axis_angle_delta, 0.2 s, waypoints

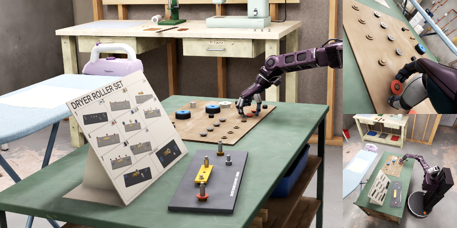R 490 -516 21, 1 0 -100, 94 35 0, 38, tips 13 14 104, 20 64 105, 6 64 105, -8 34 55, -18 33 50. Base. Camera 116 1524 609, 31 -91 -27, -95 -30 -5

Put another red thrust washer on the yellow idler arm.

position: 0.2 0.1 0.0; gripper: 2.4; thumb: 0.0 0.6 0.0; index: 0.0 -0.8 0.0; middle: 0.0 -0.8 0.0; ring: 0.0 0.0 0.0; little: 0.0 0.0 0.0
base: 0.0 0.1 -0.1
